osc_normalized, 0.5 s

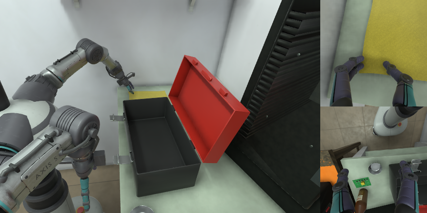R 220 -220 221, 0 0 -100, 0 100 0, 83, tips 0 -50 96, 8 49 97, -8 49 97. L 364 502 30, 51 10 -85, 4 -99 -10, 32, tips 0 22 96, 8 -21 97, -8 -21 97. Camera 300 -511 634, 18 80 -57, 98 -18 6

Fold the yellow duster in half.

[0.000, 0.000, 0.000, 0.000, 0.000, 0.000, -1.00, 0.000, 0.000, 0.000, 0.000, 0.000, 0.000, 0.000, 0.000, 0.000, 0.000, 0.000, -0.098, 0.000, 0.000, 0.000, 0.22, 0.000, 0.000, 0.000, 0.000, 0.000, 0.000, 0.000, 0.000, 0.000]
